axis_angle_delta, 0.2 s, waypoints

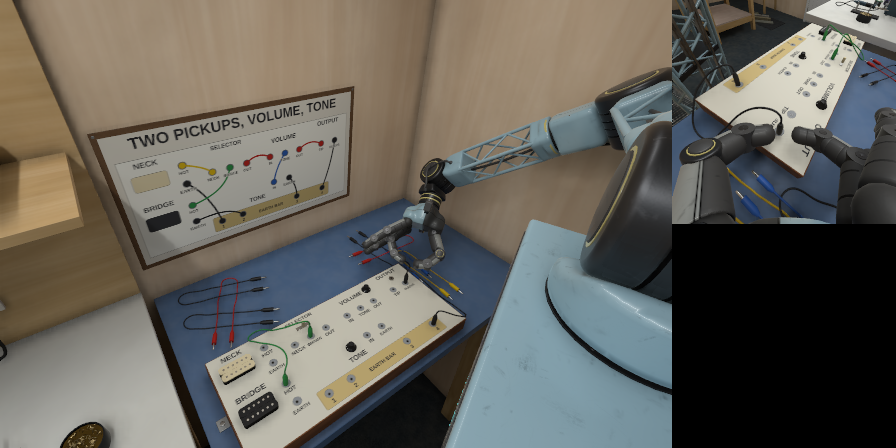R 397 -354 88, -10 83 -54, 98 16 6, 19, tips 0 -23 158, 30 118 162, 0 19 160, -30 120 161. Base. Camera 182 341 724, 44 -68 -59, -84 -55 2

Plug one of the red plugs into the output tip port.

position: 0.1 -0.9 1.7; rotation: 0.07 0.99 0.10 0.6; gripper: 1.9; thumb: 0.0 0.0 0.0; index: 0.0 0.6 -0.5; middle: 0.0 0.0 0.0; ring: 0.0 0.5 -0.4
base: 0.0 0.0 0.0
